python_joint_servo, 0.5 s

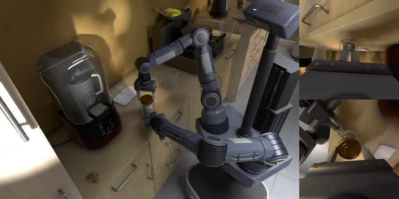R joints 37 4 26 97 -22 76 124, 383 -365 139, 0 1 -100, 75 -66 -1, 74. L joints -16 69 43 83 -15 24 -55, 392 -307 42, -13 -81 -57, 99 -17 0, 12. Torso joints 398. Base. Camera 732 514 957, -29 -70 -66, -89 44 -8
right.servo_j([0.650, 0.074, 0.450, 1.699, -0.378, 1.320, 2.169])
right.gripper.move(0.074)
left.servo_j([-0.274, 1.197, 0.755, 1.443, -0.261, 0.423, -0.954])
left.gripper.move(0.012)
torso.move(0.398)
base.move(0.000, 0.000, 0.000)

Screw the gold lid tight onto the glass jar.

right.servo_j([0.613, 0.073, 0.408, 1.698, -0.375, 1.316, 2.716])
right.gripper.move(0.062)
left.servo_j([-0.274, 1.195, 0.754, 1.448, -0.262, 0.413, -0.950])
left.gripper.move(0.000)
